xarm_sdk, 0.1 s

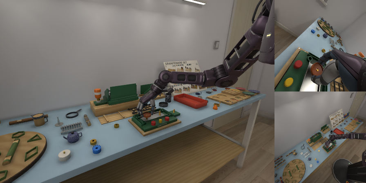R 482 -131 56, 0 0 -100, 65 76 0, 37, tips 14 14 105, 20 63 105, 6 64 105, -9 36 47, -19 35 42. Base. Camera 175 391 355, 55 -79 -29, -82 -57 -1
arm.set_servo_cartesian([481.6, -130.7, 55.6, -179.7, 0.0, 139.5])
arm.set_gripper_position(391)
arm.move_thumb(14.1, 13.8, 104.5)
arm.move_index(19.7, 63.1, 105.2)
arm.move_middle(5.5, 63.8, 105.2)
arm.move_ring(-8.9, 36.0, 46.7)
arm.move_little(-18.5, 35.0, 42.5)
base.move(0.0, 0.0, 0.0)

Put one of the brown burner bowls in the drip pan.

arm.set_servo_cartesian([482.1, -130.6, 54.2, -179.7, 0.0, 139.5])
arm.set_gripper_position(233)
arm.move_thumb(15.7, 32.9, 100.5)
arm.move_index(19.1, 53.3, 103.3)
arm.move_middle(5.5, 54.7, 103.0)
arm.move_ring(-9.1, 36.2, 46.3)
arm.move_little(-18.0, 35.1, 43.3)
